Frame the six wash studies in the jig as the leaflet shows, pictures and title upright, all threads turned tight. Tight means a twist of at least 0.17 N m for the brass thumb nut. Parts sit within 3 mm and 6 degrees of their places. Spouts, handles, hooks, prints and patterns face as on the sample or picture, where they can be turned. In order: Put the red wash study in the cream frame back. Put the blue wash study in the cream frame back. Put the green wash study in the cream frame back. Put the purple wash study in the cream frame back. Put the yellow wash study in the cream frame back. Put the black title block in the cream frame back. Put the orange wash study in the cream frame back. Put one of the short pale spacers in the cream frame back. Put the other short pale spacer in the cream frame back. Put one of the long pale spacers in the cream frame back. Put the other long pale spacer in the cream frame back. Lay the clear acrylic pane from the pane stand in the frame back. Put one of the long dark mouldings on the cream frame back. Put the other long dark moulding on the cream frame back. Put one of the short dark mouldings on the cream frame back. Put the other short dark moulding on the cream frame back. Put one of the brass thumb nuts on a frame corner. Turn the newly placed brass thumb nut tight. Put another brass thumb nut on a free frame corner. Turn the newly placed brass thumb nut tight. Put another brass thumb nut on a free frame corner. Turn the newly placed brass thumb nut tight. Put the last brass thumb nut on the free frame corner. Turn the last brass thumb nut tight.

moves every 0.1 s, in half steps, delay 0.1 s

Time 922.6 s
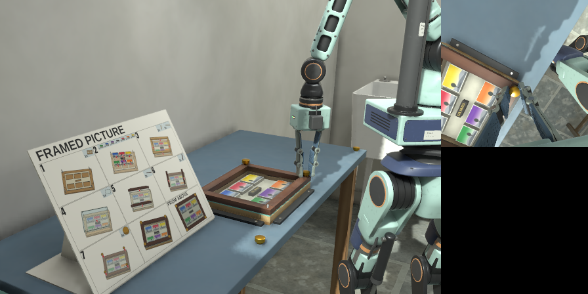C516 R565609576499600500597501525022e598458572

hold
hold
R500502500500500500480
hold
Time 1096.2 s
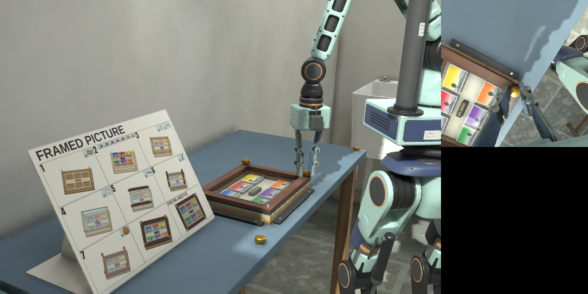C516 R565609576499600501597501525025e599458573

hold
R500502500
R500502502500500500479
hold
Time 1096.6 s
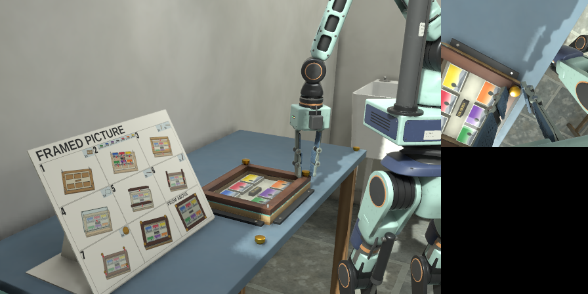C516 R565609576499600500597501525032e599458573

hold
hold
hold
hold
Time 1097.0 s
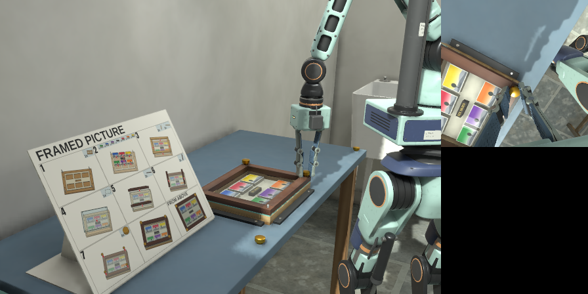C516 R565609576499600500597501525022e598458573

hold
hold
R500500500500500500510
hold
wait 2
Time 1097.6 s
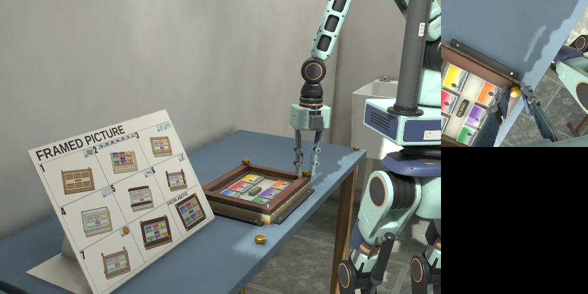C516 R565609576499600500597501525032e599458573

R500502500500500500479
hold
hold
hold
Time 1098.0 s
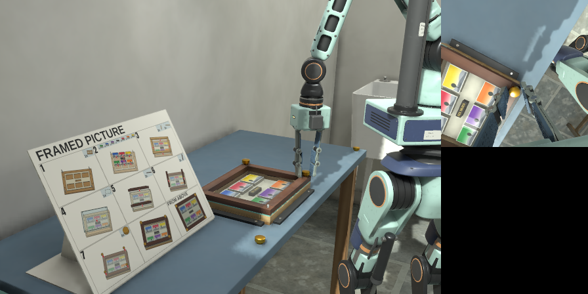C516 R565609576499600500597501525023e598458573

hold
hold
hold
hold
R500500500500500500510
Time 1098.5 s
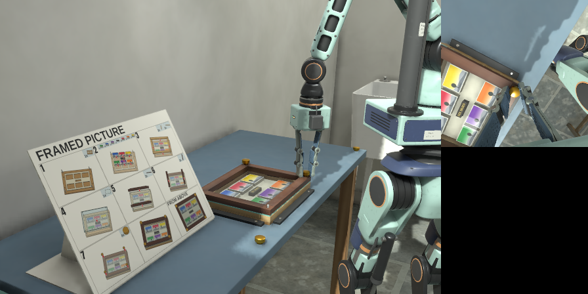C516 R565609576499600500597501525022e598458573

hold
hold
R500502500
R500502500500500500480
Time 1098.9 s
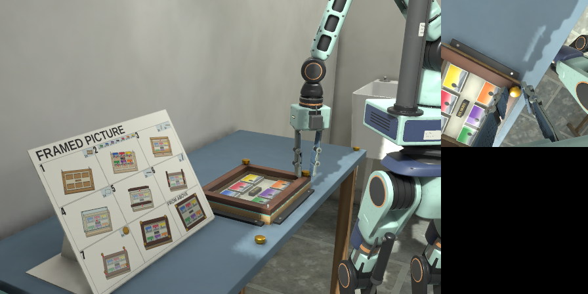C516 R565609576499600500597501525032e598458573

hold
hold
hold
hold
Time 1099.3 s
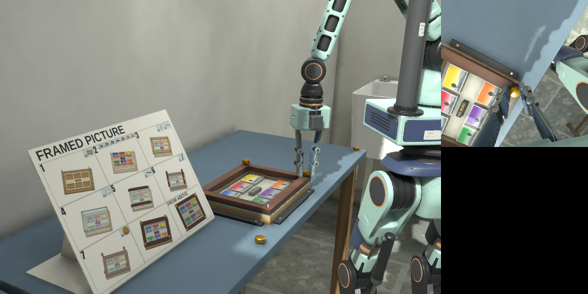C516 R565609576499600500597501525023e598458573

hold
hold
hold
R500500500500500500510
hold
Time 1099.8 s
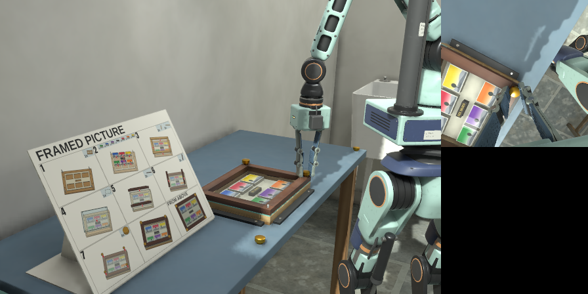C516 R565609576499600500597501525023e599458573

hold
R500502500
R500502500500500500480
hold
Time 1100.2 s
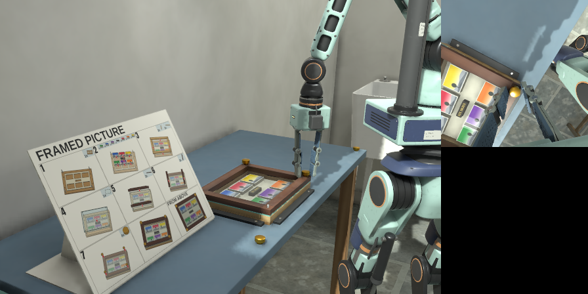C516 R565609576499600500597501525032e598458573

hold
hold
hold
hold
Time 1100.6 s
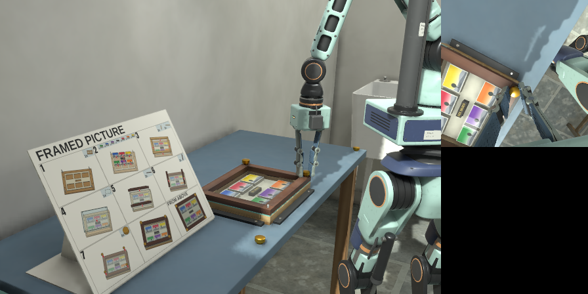C516 R565609576499600500597501525022e598458573

hold
hold
R500500498500500500510
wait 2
R500502500
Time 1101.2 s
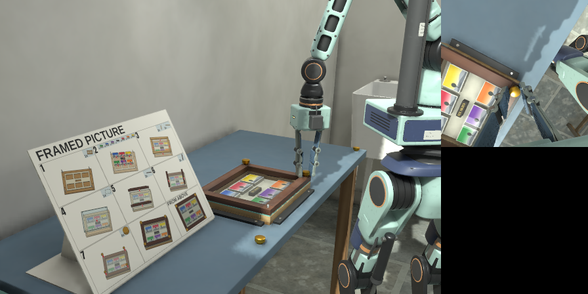C516 R565609576499600500597501525032e599458573

R500502502500500500480
hold
hold
hold
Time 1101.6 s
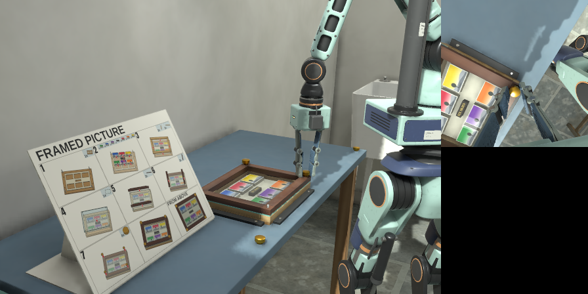C516 R565609576499600500597501525023e598458573

hold
hold
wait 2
R500500500500500500510
hold
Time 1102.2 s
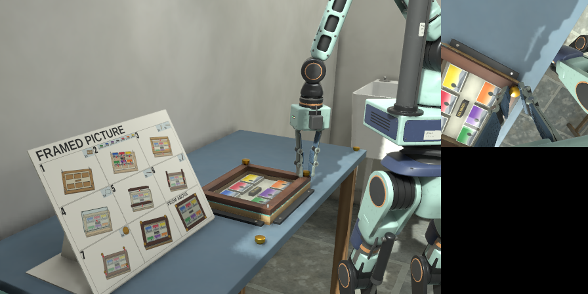C516 R565609576499600500597501525022e598458573

hold
hold
R500502500500500500480
hold
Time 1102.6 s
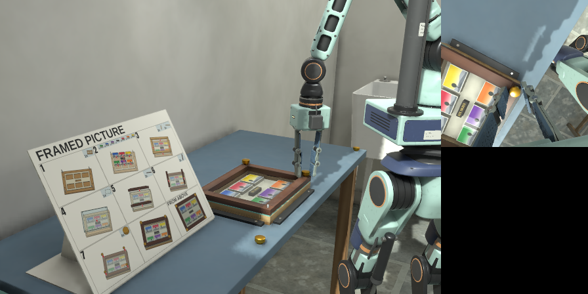C516 R565609576499600500597501525032e598458573

hold
hold
hold
hold
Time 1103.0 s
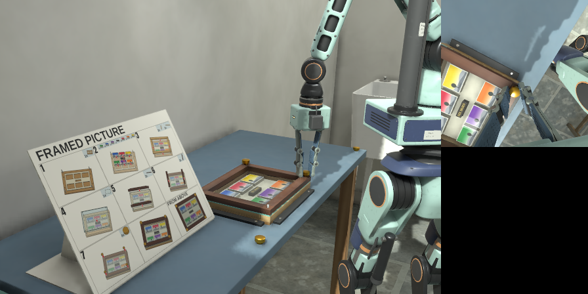C516 R565609576499600500597501525022e598458573

hold
hold
R500500500500500500510
hold
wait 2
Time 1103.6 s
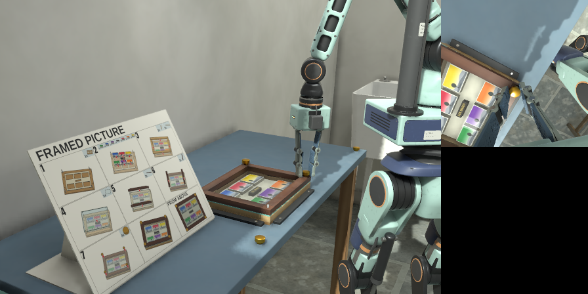C516 R564609576499600500597501525032e599458573

R500502500500500500479
hold
hold
hold
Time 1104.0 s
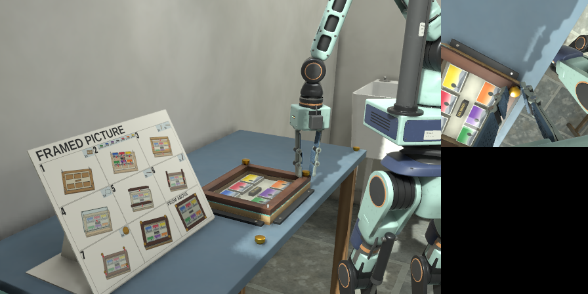C516 R565609576499600500597501525023e598458573

hold
hold
hold
hold
R500500500500500500510
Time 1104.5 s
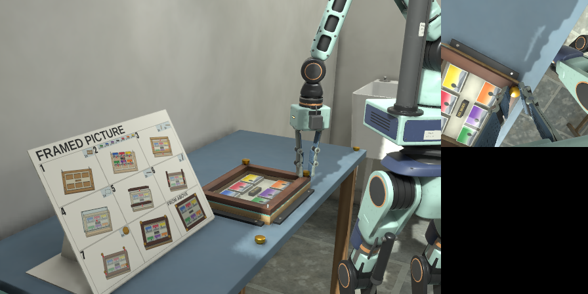C516 R565609576499600500597501524022e598458573

hold
hold
hold
R500502500500500500479
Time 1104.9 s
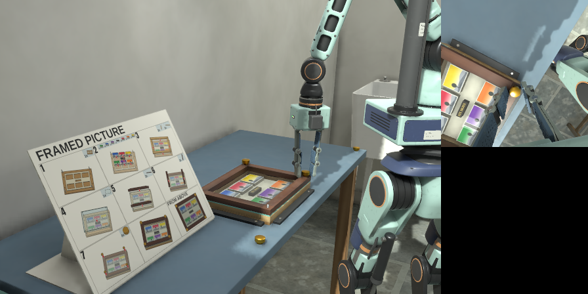C516 R564609576499600500597501524032e598458573

hold
hold
hold
hold
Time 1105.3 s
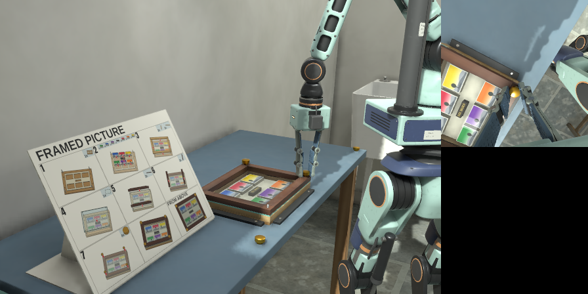C516 R565609576499600500597501524022e598458573

hold
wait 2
R500500498500500500510
hold
hold
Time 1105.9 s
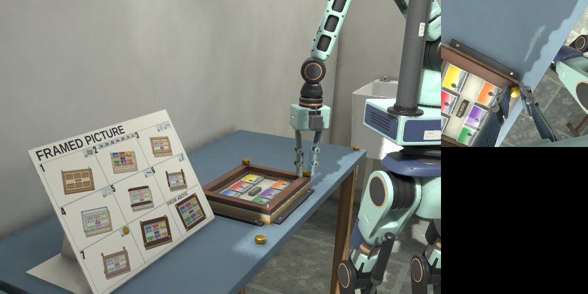C516 R565609576499600500597501524027e599458573

hold
R500502502500500500479
hold
hold
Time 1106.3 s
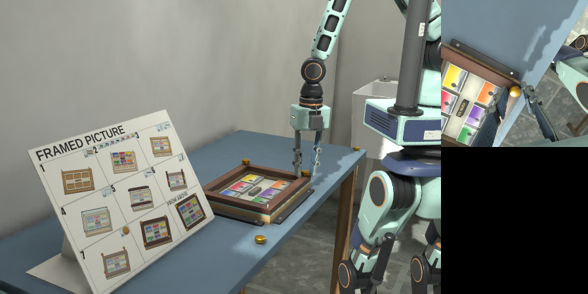C516 R565609576499600500597501524031e598458573

hold
hold
hold
hold
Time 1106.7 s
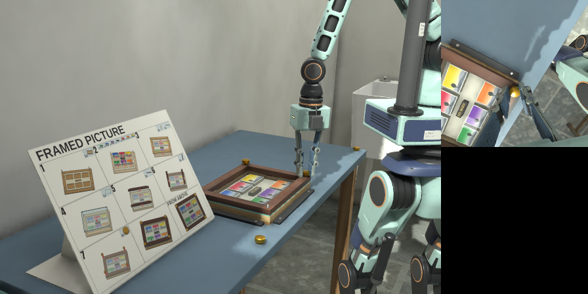C516 R565609576499600500597501524022e598458573

hold
R500500500500500500510
hold
hold
hold
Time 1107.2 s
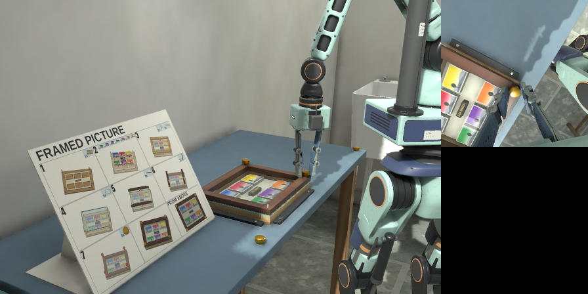C516 R565609576499600500597501524032e598458573

R500502500500498500479
hold
hold
hold
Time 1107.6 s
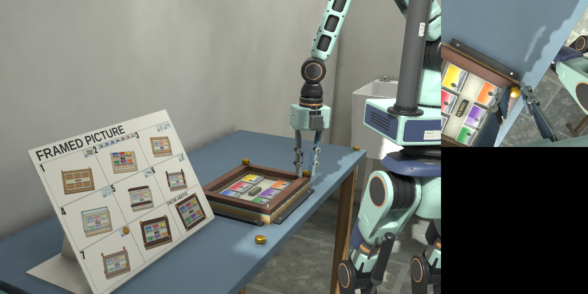C516 R565609576499600500597501525023e598458573

hold
hold
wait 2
R500500500500500500510
R500500500500500500509
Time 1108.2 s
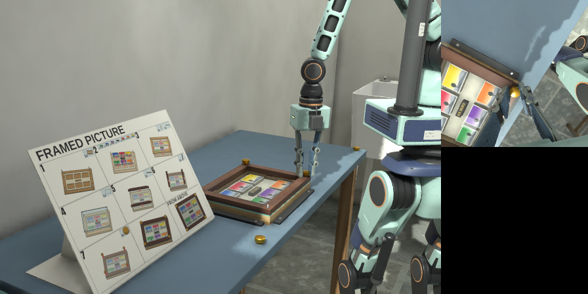C516 R565609576499600500597501525022e598458573

hold
hold
R500502500500500500479
hold
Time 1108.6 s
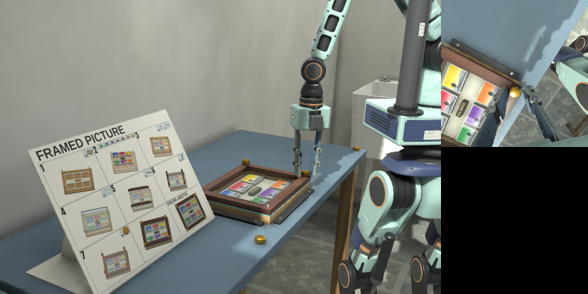C516 R565609576499600500597501525032e598458573

hold
hold
hold
hold
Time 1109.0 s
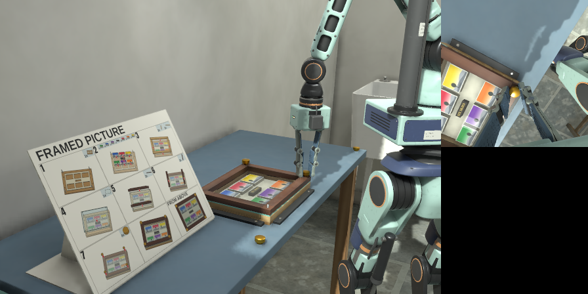C516 R565609576499600501597501525022e598458573

hold
hold
R500500498500500500510
hold
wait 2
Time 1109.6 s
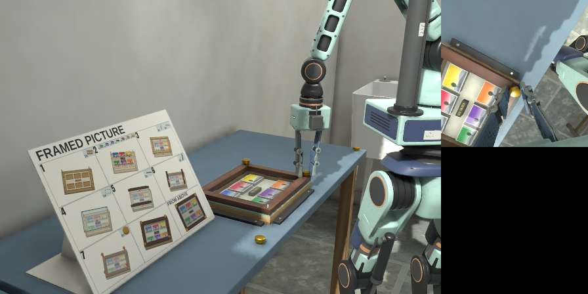C516 R565609576499600501597501525032e599458573

R500502500500500500479
hold
hold
hold
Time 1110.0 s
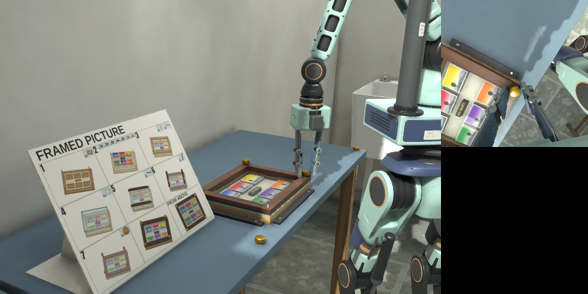C516 R565609576499600501597501525023e599458573

hold
hold
hold
hold
R500500500500500500510
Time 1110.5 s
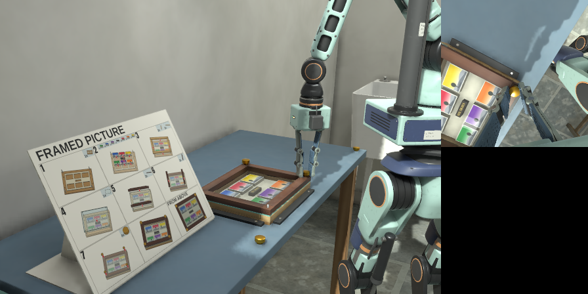C516 R565609576499600501597501525022e599458573

hold
hold
hold
R500502500500500500479
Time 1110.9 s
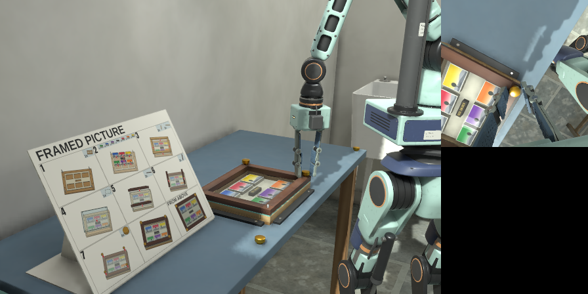C516 R565609576499600501597501525032e599458573

hold
hold
hold
hold
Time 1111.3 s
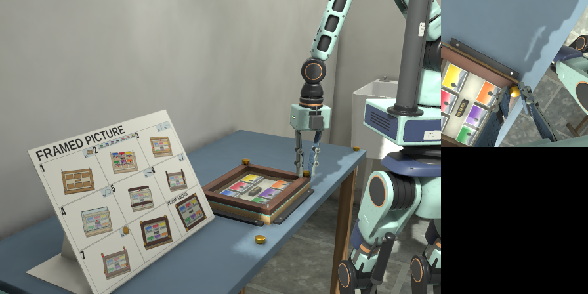C516 R565609576499600501597501525022e598458573

hold
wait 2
R500500500500500500510
hold
hold
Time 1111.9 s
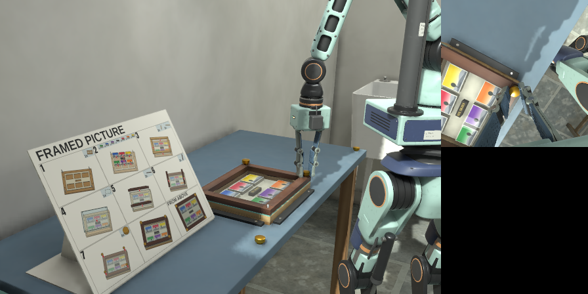C516 R565609576499600501597501525025e599458573

hold
R500502500500500500479
hold
hold
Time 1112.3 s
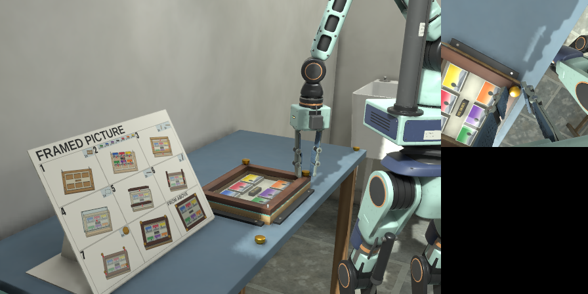C516 R565609576499600501597501525029e598458573

hold
hold
hold
hold
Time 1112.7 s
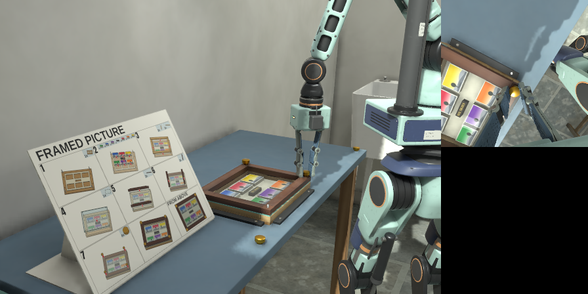C516 R565609576499600501597501525022e598458573

hold
R500500500500500500510
hold
hold
hold
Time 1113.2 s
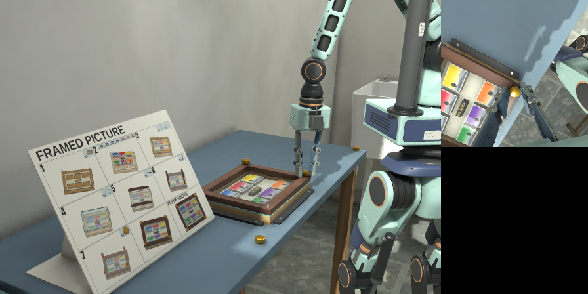C516 R565609576499600501597501525032e599458573

R500502500500500500479
hold
hold
hold
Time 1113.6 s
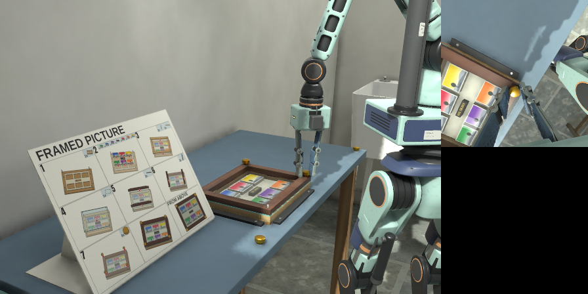C516 R565609576499600501597501525023e598458573

hold
hold
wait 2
R500500500500500500510
hold
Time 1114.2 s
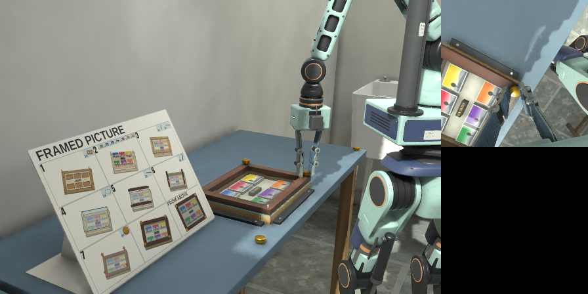C516 R565609576499600501597501525022e598458573

hold
hold
R500502500500500500479
hold
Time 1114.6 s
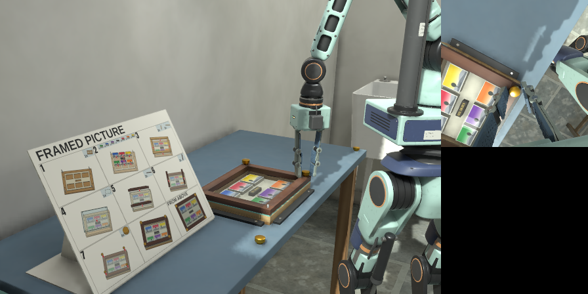C516 R565609576499600501597501525032e599458573

hold
hold
hold
hold
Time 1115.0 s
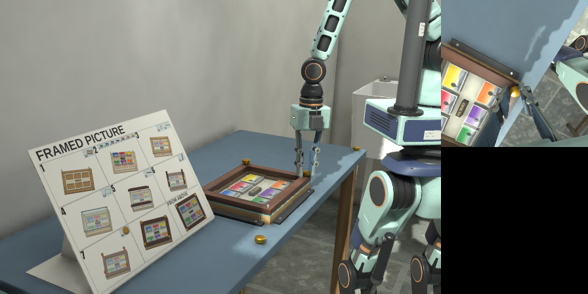C516 R565609576499600501597501525022e598458573

hold
hold
R500500500500500500510
hold
hold
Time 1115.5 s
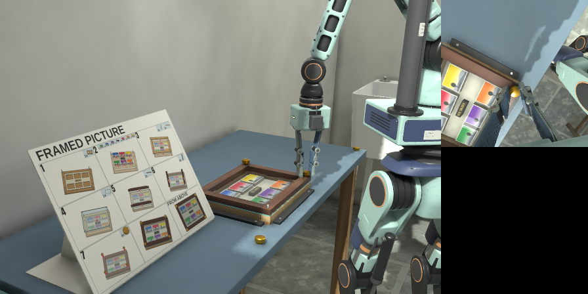C516 R565609576499600501597501525028e599458573

hold
R498502500500500500479
hold
hold
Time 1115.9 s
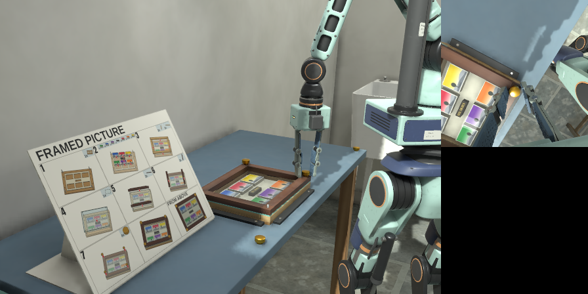C516 R565609576499600500597501525024e598458573

hold
hold
hold
hold
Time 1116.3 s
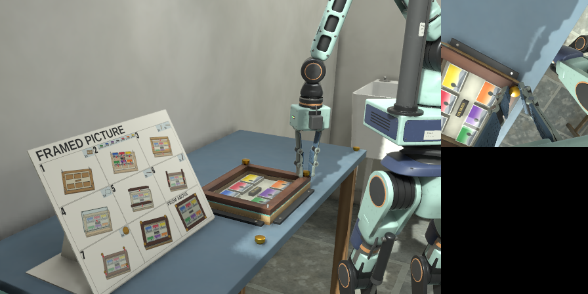C516 R565609576499600501597500525022e598458573

hold
R500500500500500500510
hold
hold
hold
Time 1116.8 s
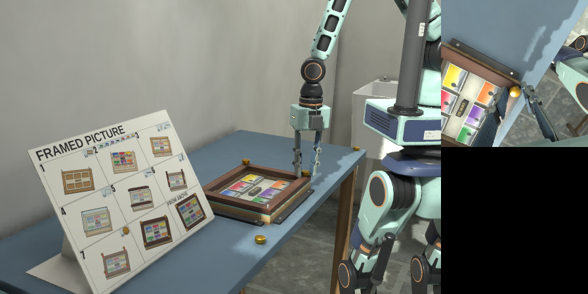C516 R565609576499600501597501525032e598458573

R500502500500500500479
hold
hold
hold
hold
